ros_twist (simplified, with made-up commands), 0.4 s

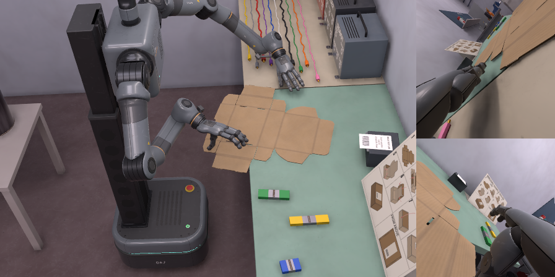R 364 -212 869, 35 -38 -86, 80 -35 48, 96, tips 17 -37 106, 32 130 106, 6 131 107, -20 130 104. L 644 251 784, 30 -25 -92, -22 92 -32, 28, tips 59 -103 74, 33 -143 96, 6 -153 101, -22 -144 97. Base. Camera 404 -1509 2181, -6 72 -69, 100 1 -7

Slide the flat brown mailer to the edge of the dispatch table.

right_twist: {linear: {x: -0.004, y: -0.011, z: 0.001}, angular: {x: 0.00, y: 0.00, z: 0.00}}
right_gripper: {position: 0.096}
right_thumb: {thumb_x: 0.000, thumb_y: 0.000, thumb_z: 0.000}
right_index: {index_x: 0.000, index_y: 0.000, index_z: 0.000}
right_middle: {middle_x: 0.000, middle_y: 0.000, middle_z: 0.000}
right_ring: {ring_x: 0.000, ring_y: 0.000, ring_z: 0.000}
left_twist: {linear: {x: -0.001, y: -0.001, z: 0.000}, angular: {x: 0.00, y: 0.00, z: 0.00}}
left_gripper: {position: 0.028}
left_thumb: {thumb_x: 0.000, thumb_y: 0.000, thumb_z: 0.000}
left_index: {index_x: 0.000, index_y: 0.000, index_z: 0.000}
left_middle: {middle_x: 0.000, middle_y: 0.000, middle_z: 0.000}
left_ring: {ring_x: 0.000, ring_y: 0.000, ring_z: 0.000}
cmd_vel: {linear: {x: 0.000, y: 0.000}, angular: {z: 0.000}}
